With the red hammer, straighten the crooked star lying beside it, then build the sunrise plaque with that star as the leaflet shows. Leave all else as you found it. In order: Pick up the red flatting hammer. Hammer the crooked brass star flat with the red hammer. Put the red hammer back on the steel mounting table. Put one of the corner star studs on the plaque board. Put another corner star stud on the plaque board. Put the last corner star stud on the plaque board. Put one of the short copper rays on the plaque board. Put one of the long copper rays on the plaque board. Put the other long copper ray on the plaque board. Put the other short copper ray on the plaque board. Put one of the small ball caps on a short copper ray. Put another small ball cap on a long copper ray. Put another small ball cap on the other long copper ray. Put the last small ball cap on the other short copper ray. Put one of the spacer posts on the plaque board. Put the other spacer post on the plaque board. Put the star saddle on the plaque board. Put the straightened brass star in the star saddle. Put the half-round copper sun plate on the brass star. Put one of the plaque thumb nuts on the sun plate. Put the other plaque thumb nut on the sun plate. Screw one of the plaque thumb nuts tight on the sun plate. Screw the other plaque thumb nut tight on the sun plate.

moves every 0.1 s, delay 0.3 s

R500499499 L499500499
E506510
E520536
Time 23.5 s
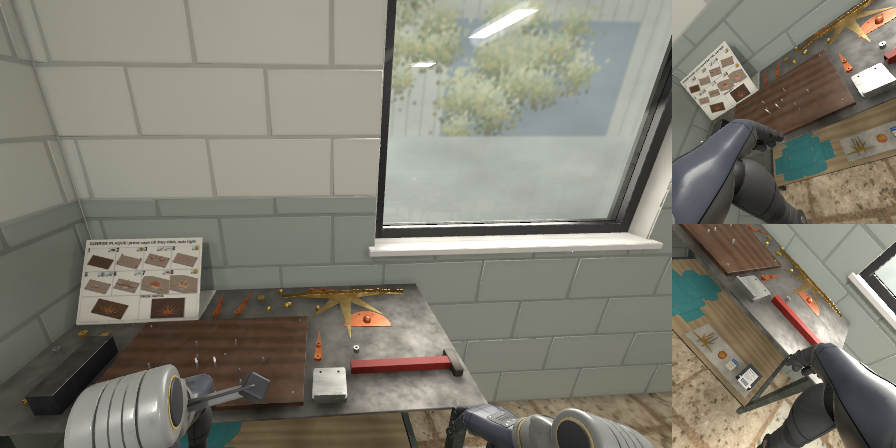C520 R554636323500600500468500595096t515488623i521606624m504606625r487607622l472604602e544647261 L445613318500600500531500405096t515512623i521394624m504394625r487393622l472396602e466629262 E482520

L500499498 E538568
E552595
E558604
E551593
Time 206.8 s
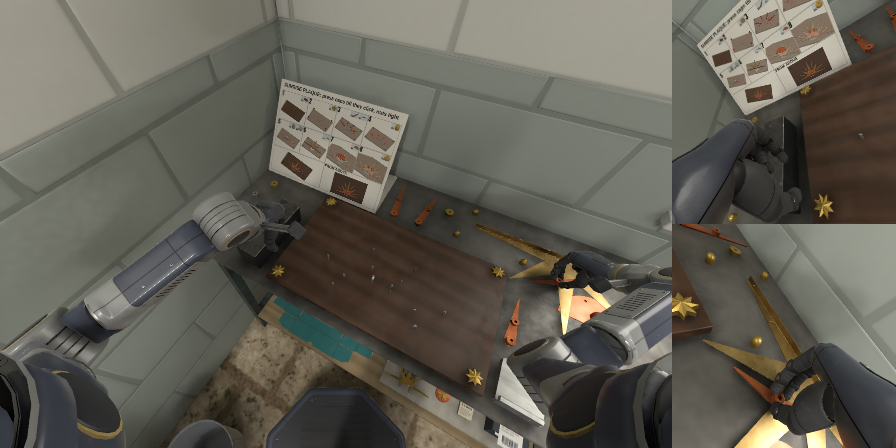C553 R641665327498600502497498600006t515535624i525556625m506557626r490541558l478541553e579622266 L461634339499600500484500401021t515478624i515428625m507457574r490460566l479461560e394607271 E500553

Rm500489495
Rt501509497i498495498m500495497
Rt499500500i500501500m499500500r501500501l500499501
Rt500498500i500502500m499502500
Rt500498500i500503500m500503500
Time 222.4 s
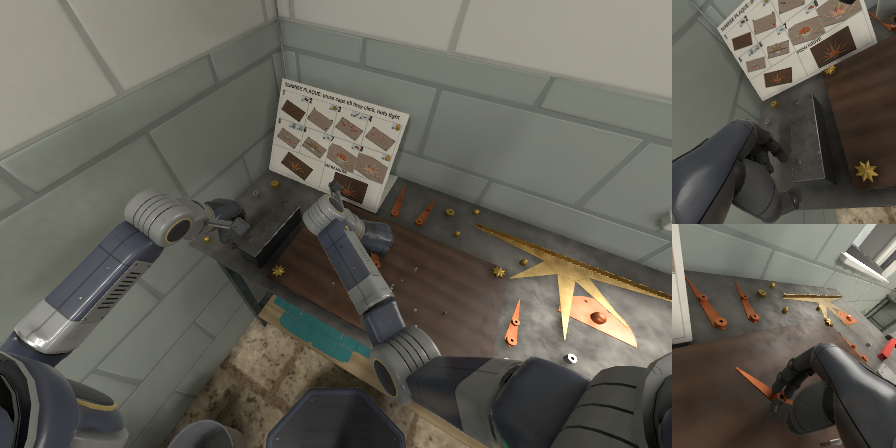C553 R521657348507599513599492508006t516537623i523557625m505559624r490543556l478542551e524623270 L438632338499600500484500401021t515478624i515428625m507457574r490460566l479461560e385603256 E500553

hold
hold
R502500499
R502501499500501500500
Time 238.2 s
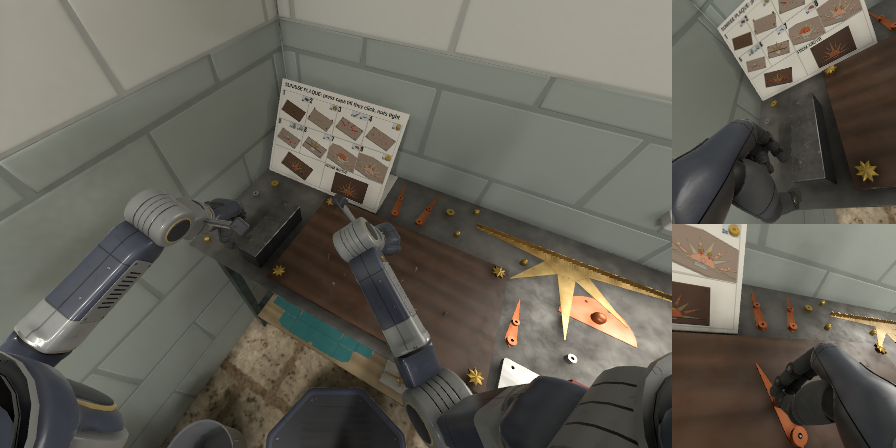C553 R519656348485596522586502551000t515548622i524552626m506552626r490542557l478541552e537631255 L438632338499600500484500401021t515478624i515428625m507457574r490460566l479461560e385603256 E500553

R504499499500490499500
R504500499500489499500l500500499
R503502499t501512495i496490496
R501503499t501511495i496491496m498491495
R501504499i497491496l500500501
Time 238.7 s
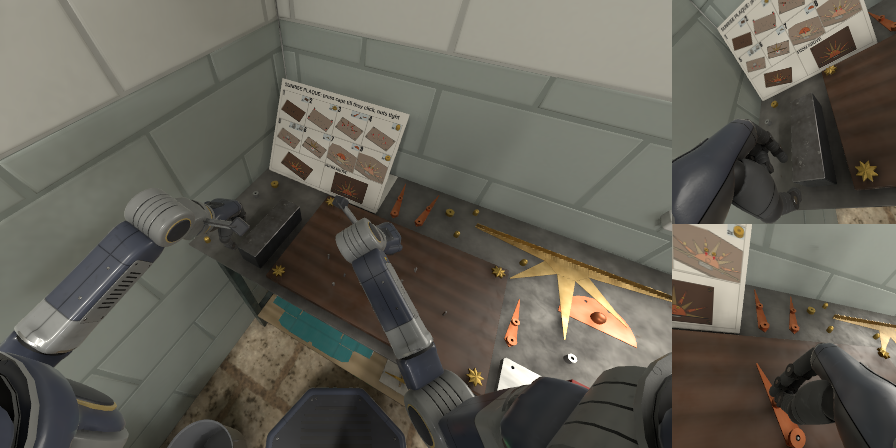C553 R520656348484597521581501558000t516548622i525551626m507551626r490543556l479541551e539632253 L438632338499600500484500401021t515478624i515428625m507457574r490460566l479461560e385603256 E500553

R501505499t502513495i497490496
R501506499t502514494i497489496m500492496
Rm500492496l501500500
Ri497489495l500500499
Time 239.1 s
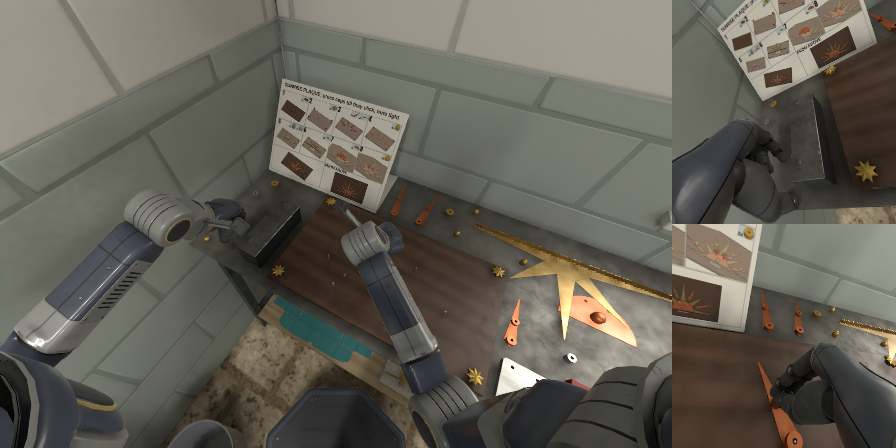C553 R520657348484596521580501560000t515548622i524551626m505549625r490543556l478541551e539632253 L438632339499600500484500401021t515478624i515428625m507457574r490460566l479461560e385603256 E500553

Rt502512495i498490496m500494497
R500503500
Rt502513494i497490496m501493496l501500500
R500506501500499501500t501512495m500494496
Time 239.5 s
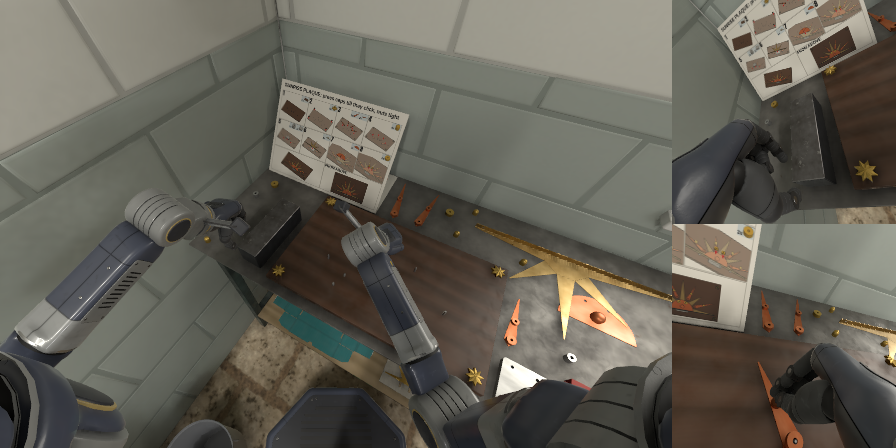C553 R521658348484597521580501560000t515548622i524552626m505549624r490543556l478541551e539632253 L438632339499600500484500401021t515478624i515428625m507457574r490460566l479461560e385603256 E500553

R499510502t501513494m500493496
R499513503t500508497i497492497m499495498l500500501
R499515503t500502499i498494498m500498499r500499502l500500502
Rt499501500i499495498r500498503l500499503
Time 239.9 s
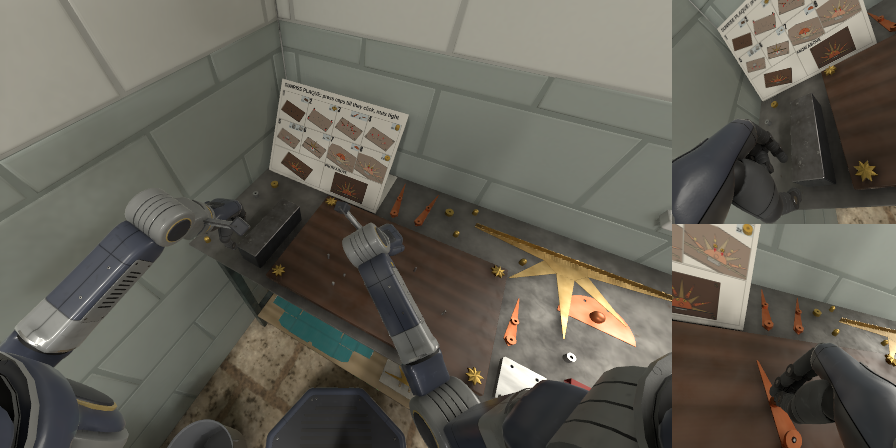C553 R521658349483596521580501561000t516549622i524552626m506549624r490543556l478541551e539632253 L438632339499600500484500401021t515478624i515428625m507457574r490460566l479461560e385604257 E500553

R499516503r500498503l501499503
hold
Rr500500502
hold
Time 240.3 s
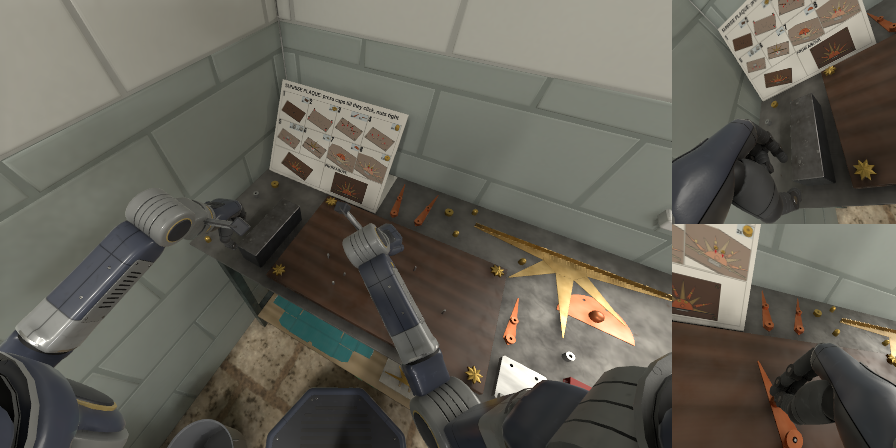C553 R521658349483596522580500561000t516549622i525553626m506549624r490541559l479540554e539632254 L438632339499600500484500401021t515478624i515428625m507457574r490460566l479461560e385604258 E500553

R499514503
R499511503
R499504504t500499501i498496499m501500500r500500501l500500501
R499496504t499490502i500504500m501508501r500500502l500499502
R499487504t499480502i500511500m501516501r499500503l501498503
R498477503i500510499m500514501l500498503
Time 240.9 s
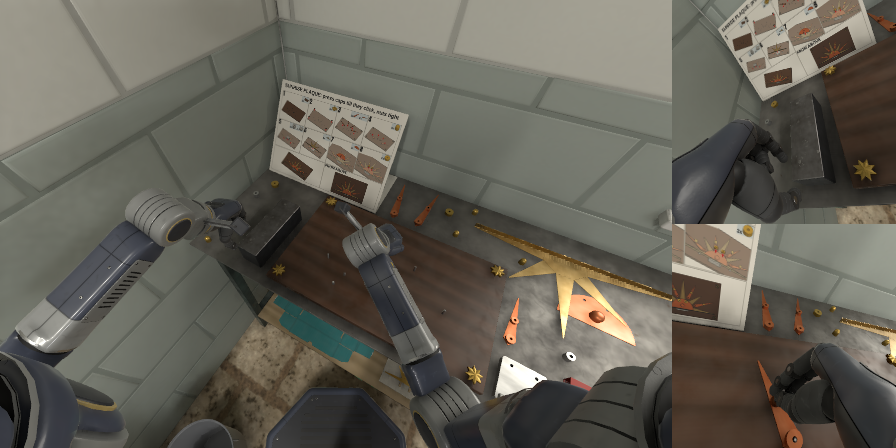C553 R521658349483596521580501561000t516549622i525553626m506549624r490541561l479540555e539632254 L438632339499600500484500401021t515478624i515428625m507457574r490460566l479461560e385604257 E500553

R500480499t499484500i499512499m500513500r500500502l500500502
Rt500492500r500500502
R501497498m500504500l500501501
Rr500499501
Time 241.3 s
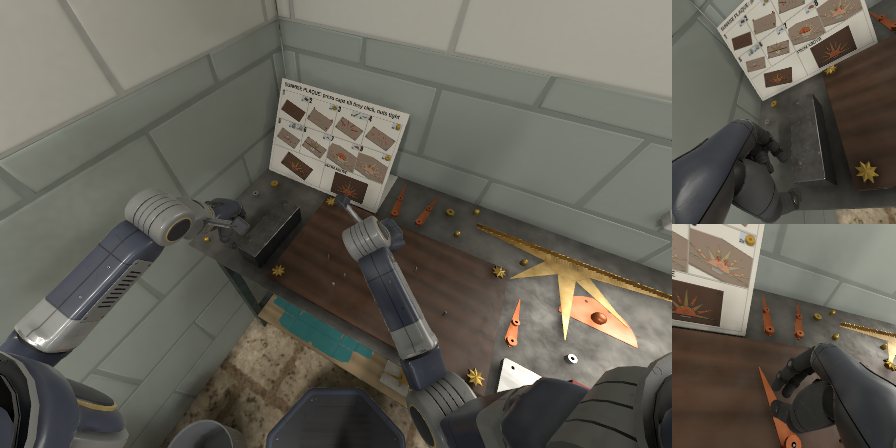C553 R520652349483596520579501561017t515531624i525563626m506563625r490541564l479538558e538631255 L438632338499600500484500401021t515478624i515428625m507457574r490460566l479461560e385603255 E500553

Rt500499500r500499501
R507500498500498500500
R518501496500495499500
R533501492500491499500
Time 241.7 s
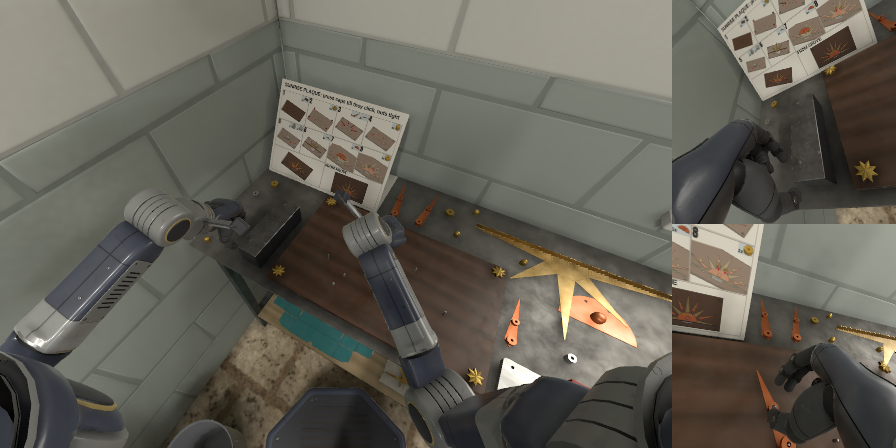C553 R520650349483596520579501561029t515525624i524569625m506569625r490541566l478539559e537631255 L438632338499600500484500401021t515478624i515428625m507457574r490460566l479461560e385603256 E500553

R547502489499488498500
R556502488498486497500
R559502487498484497500
R559502487499484497500
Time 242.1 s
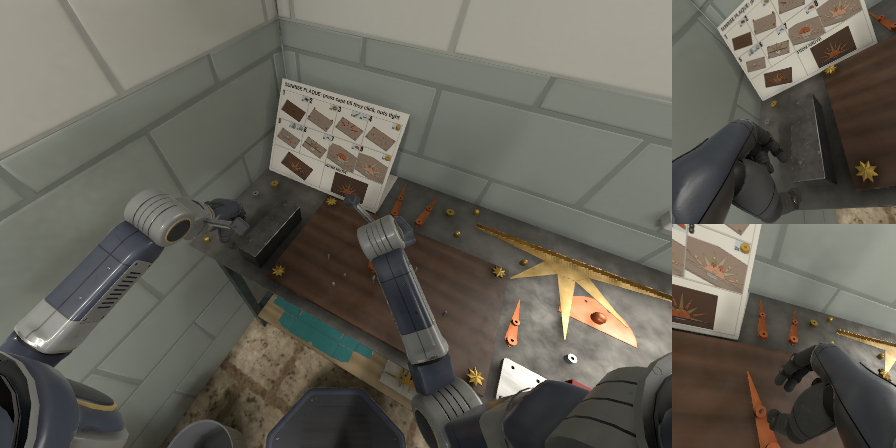C553 R530651346483597518573501568029t515525624i524569625m506569625r490540566l478539559e543633248 L438632338500600500484500401021t515478624i515428625m507457574r490460566l479461560e385603256 E500553

R559502487499484497500
R560502487499484497500
R560503486499484496500
R559503486500484496500
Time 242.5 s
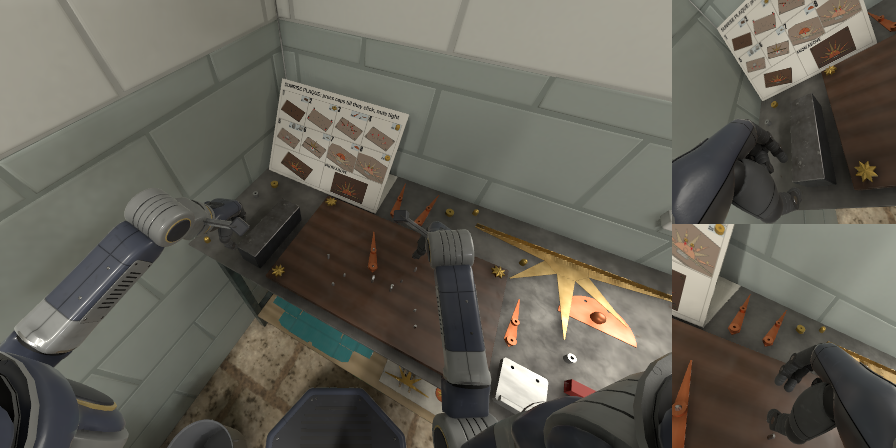C553 R556652341483598511555500583029t515525624i524569625m506569625r490540566l478539559e546634241 L438632338499600500484500401021t515478624i515428625m507457574r490460566l479461560e385603256 E500553

R559502487500483496500
R559502487500483496500
R559502487500484496500
R559502486500484496500
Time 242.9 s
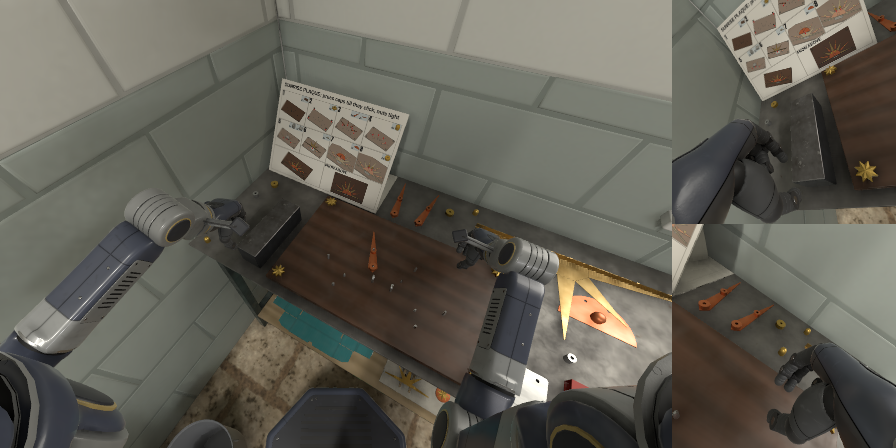C553 R582653335486599506534499594029t515525624i524569625m506569625r490540566l478539559e546633248 L438632338499600500484500401021t515478624i515428625m507457574r490460566l479461560e385603256 E500553

R559502486500484496500
R559502486500484496500
R559502486500483496500
R559502486501483496500
